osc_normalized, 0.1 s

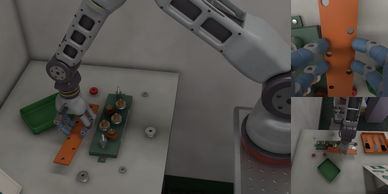R 799 -67 80, -1 0 -100, 100 -10 -1, 31, tips 19 -22 145, 18 25 145, -18 25 145, -18 -25 146. Base. Camera 441 735 972, 13 -73 -67, -99 -16 -2

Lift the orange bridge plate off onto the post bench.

[0.055, 0.066, -0.055, -0.001, 0.002, -0.023, 0.75, 0.000, 0.000, 0.000, 0.000, 0.000, 0.000, 0.000, 0.000, 0.000, 0.000, 0.000, 0.000, 0.000, 0.000, 0.000]
